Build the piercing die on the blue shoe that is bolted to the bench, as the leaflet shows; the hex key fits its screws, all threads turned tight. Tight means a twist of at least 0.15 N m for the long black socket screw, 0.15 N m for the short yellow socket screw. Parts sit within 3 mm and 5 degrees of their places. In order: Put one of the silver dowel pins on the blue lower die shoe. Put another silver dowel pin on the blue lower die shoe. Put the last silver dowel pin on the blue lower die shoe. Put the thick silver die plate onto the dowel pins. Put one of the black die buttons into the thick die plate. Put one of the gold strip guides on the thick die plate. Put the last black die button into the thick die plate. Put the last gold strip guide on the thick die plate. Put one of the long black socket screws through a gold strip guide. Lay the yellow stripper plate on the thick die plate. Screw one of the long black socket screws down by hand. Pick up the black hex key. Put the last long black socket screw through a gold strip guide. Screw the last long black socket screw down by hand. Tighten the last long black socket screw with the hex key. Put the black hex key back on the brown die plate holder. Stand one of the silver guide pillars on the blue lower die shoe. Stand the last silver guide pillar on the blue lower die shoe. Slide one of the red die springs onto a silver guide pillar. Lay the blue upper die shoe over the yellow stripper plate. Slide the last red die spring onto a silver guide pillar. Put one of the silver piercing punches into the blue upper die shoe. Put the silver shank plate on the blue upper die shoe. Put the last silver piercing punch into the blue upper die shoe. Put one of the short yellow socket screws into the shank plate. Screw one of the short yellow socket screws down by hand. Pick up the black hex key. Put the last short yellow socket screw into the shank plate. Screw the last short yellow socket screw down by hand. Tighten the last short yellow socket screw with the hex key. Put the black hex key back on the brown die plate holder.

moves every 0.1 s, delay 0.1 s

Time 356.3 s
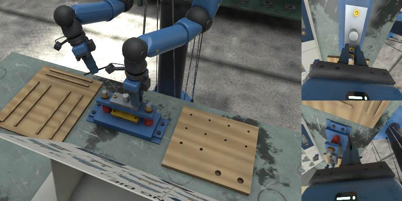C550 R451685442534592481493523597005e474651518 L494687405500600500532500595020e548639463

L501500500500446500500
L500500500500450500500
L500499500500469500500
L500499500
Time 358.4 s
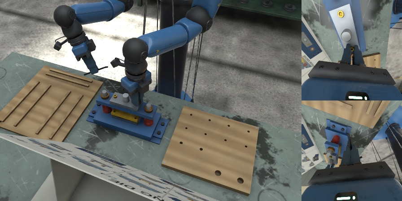C550 R451685442534592481493523597005e474651518 L494687405500600500579500561011e548639463

L500500500500554500500
L500500500500554500500
L500500500500554500500
L500500500500554500500
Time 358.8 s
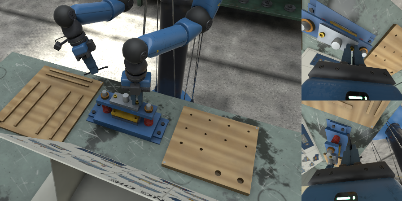C550 R451685442534592481493523597005e474651518 L494687405500600500599500483011e548639462

L500500500500554500500
L500500500500554501500
L500500500500554501500
L500500500499554500500
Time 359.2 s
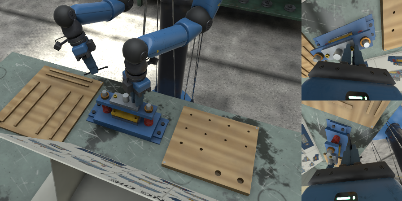C550 R451685442534592481493523597005e474651518 L494687405500600501554501416011e548639462

L499500500499553500500
L499500500500554500500
L499500500500554500500
L500500501500554501500
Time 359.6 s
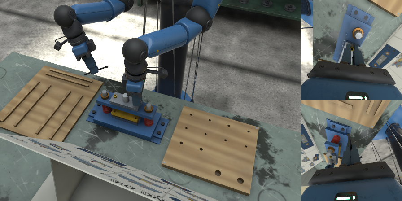C550 R451685442534592481493523597005e474651518 L494687405500600500475500403011e548638462

L500500501500554501500
L500500501500554500500
L500500501500554500500
L499500501500554500500
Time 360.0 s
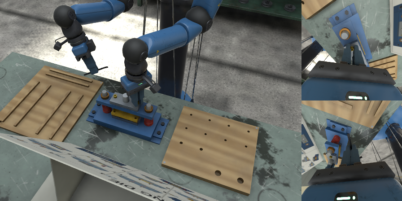C550 R451685442534592481493523597005e474651518 L494687405500600500412500453011e548639462

L499500501500554500500
L500500501500554501500
L500500501500550501500
L500500501500530500500
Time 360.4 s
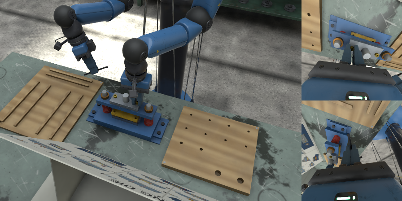C550 R451685442534592481493523597005e474651518 L494687405500600500406500533011e548639462

L500500501500510500500
hold
L500500501500500500500
L500500501500500500510
L500500501500500500509
hold
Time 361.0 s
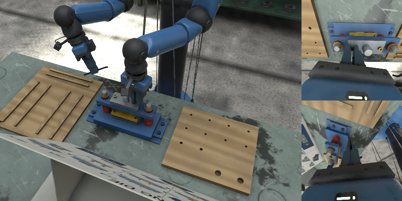C550 R451685442534592481493523597005e474651518 L494687405500600500413500549011e548639463

hold
hold
hold
L500499499500496500500
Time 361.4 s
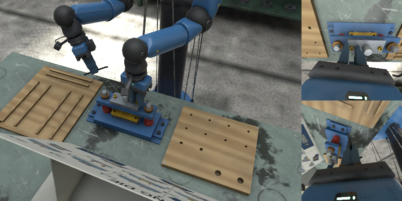C550 R451685442534592481493523597005e474651518 L494688405500600500413500549020e548639463

L500499499500477500500
L500500500500457500500
L500500501500448500500
L500499501500446500500
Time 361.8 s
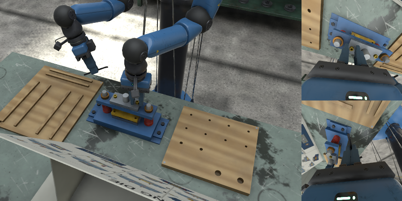C550 R451685442534592481493523597005e474651518 L494688405500600500400500507020e548639463

L500499500500446500500
L500500500500446500500
L500500500500446500500
L500500500500447500500
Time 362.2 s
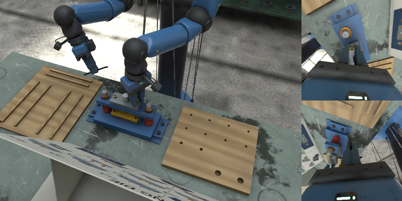C550 R451685442534592481493523597005e474651518 L494687405500600500428500431020e548639463

L500500500501447500500
L501500500501446500500
L501499500500446500500
L500499500500446500500
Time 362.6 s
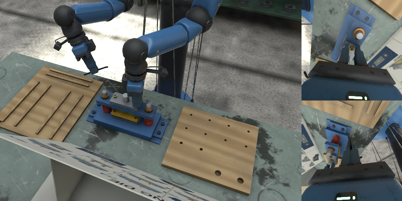C550 R451685442534592481493523597005e474651518 L494687405500600500502500400020e548639462

L500500500500446500500
L500500500500446500500
L500500501501446500500
L500500501501447500500
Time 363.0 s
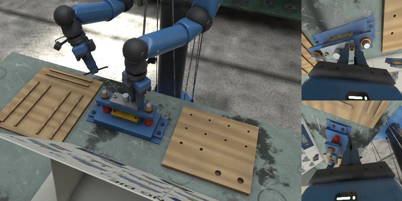C550 R451685442534592481493523597005e474651518 L494687405500600500575500434020e549639463

L500500500500447500500
L500499500500446500500
L500499500500446500500
L500500500500446500500
